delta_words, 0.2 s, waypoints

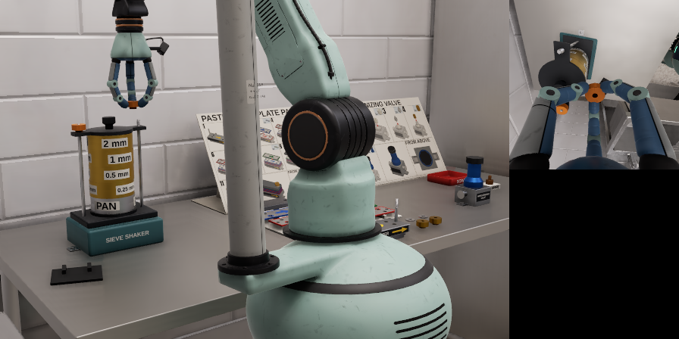R -270 122 1384, 1 100 -1, 26 -1 -96, 22, tips 0 -17 145, 17 10 146, -18 10 146. Base. Camera 460, 0 20 98, 100 0 0

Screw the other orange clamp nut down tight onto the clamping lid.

R left 4 up 3 away 52 ccw 11 close 15t500523487i470483479m532481477 B500500500
